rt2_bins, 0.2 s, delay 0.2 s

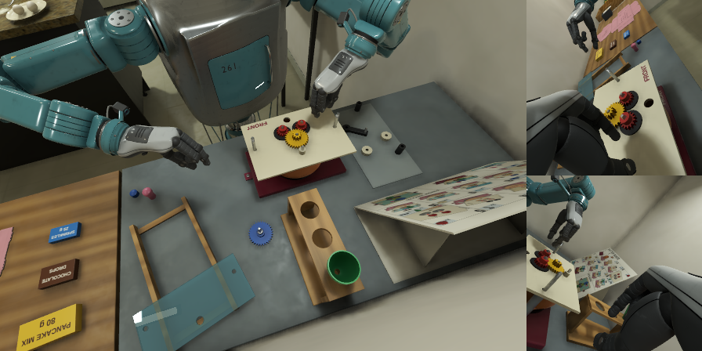R 425 -252 201, 32 38 -87, 56 66 50, 15, tips 15 26 124, 15 68 125, 7 44 74. L 429 80 165, 0 -2 -100, -16 99 -2, 17, tips 15 -24 124, 15 -70 126, 7 -43 70. Base. Camera 741 -244 603, -46 20 -87, 52 85 -8

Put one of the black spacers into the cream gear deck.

0 128 128 128 128 128 128 216 128 128 128 128 128 128 128 128 128 121 165 120 129 128 142 207 128 128 128 128 128 128 128 128 129 128 128 128
